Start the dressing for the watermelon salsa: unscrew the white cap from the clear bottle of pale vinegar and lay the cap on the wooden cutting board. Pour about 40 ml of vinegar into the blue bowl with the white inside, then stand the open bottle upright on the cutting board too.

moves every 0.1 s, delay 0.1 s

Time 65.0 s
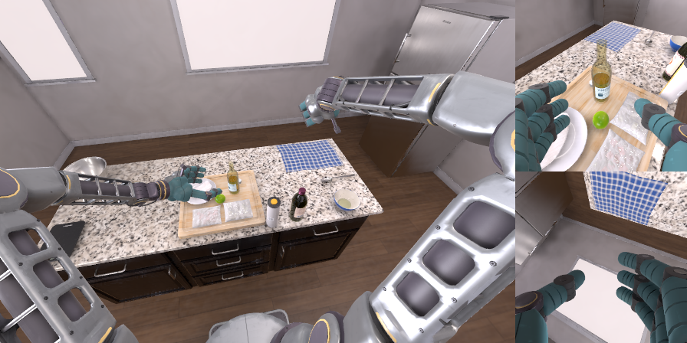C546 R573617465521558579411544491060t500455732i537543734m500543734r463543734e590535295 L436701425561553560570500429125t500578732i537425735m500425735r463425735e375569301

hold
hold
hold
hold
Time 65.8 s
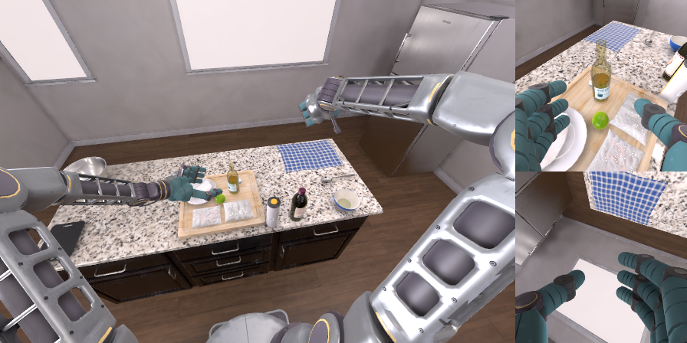C546 R573617465521558579411544491060t500455732i537543734m500543734r463543734e590535295 L436701425561553560570500429125t500578732i537425735m500425735r463425735e375569301

hold
hold
hold
hold
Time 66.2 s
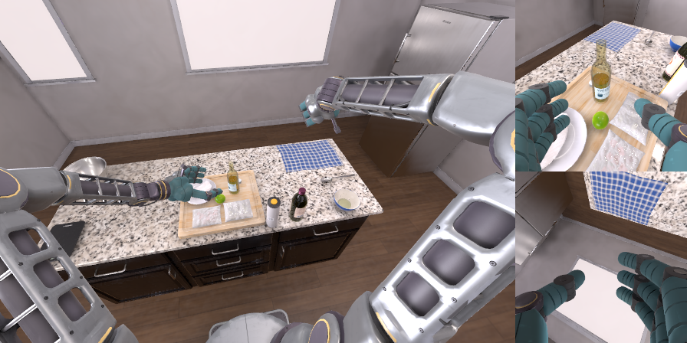C546 R573617465521558579411544491060t500455732i537543734m500543734r463543734e590535295 L436701425561553560570500429125t500578732i537425735m500425735r463425735e375569301

hold
hold
hold
hold
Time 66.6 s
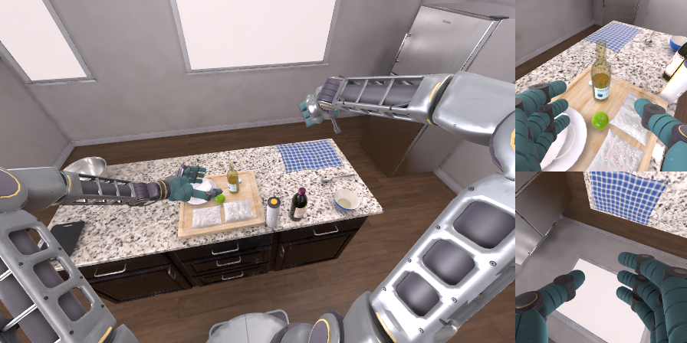C546 R573617465521558579411544491060t500455732i537543734m500543734r463543734e590535295 L436701425561553560570500429125t500578732i537425735m500425735r463425735e375569301

done
